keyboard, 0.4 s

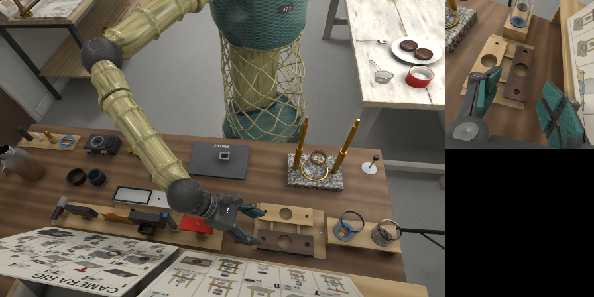R 9 738 246, 70 70 -13, -18 0 -98, 67. Camera 846, -9 81 57, 99 11 0

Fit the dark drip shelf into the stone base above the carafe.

> d9 f15 s8 q1 l1
